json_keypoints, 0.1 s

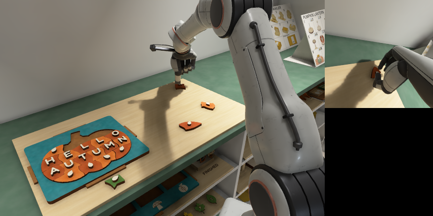R 567 -607 850, 3 -6 -100, 38 -92 7, 5, tips 24 47 155, 26 85 157, 9 62 105, -14 57 94, -30 55 84. Base. Camera 110 336 1313, 43 -75 -50, -87 -49 -3
{"arm": {"points": [564.0, -599.4, 969.6, 562.4, -595.1, 849.1, 572.0, -618.1, 850.7], "thumb": [24.2, 47.4, 154.8], "index": [25.7, 85.3, 157.2], "middle": [9.1, 61.9, 105.1], "ring": [-14.0, 57.1, 93.7], "little": [-30.2, 55.2, 84.5]}, "base": [0.0, 0.0, 0.000]}

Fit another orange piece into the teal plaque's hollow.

{"arm": {"points": [561.3, -608.6, 954.8, 560.2, -607.9, 834.2, 568.9, -630.9, 836.5], "thumb": [24.3, 47.2, 154.8], "index": [25.7, 85.3, 157.1], "middle": [8.7, 62.0, 104.5], "ring": [-14.0, 57.1, 93.5], "little": [-29.8, 55.2, 84.6]}, "base": [-0.1, -0.1, 0.000]}
